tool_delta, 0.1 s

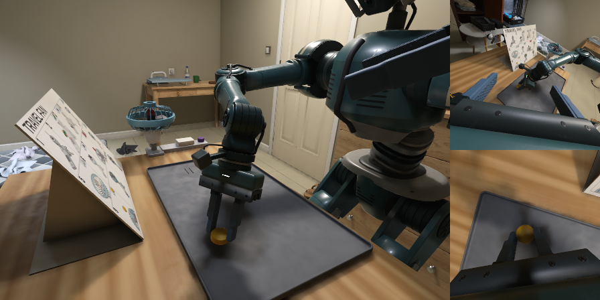R -2 310 385, -18 94 -29, -85 0 53, 34. L 142 14 251, -74 44 52, 54 -9 84, 110. Base. Camera 362, 1 36 93, 100 -2 0

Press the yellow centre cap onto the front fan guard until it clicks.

R492529466498500507490 L500500500 B500500500
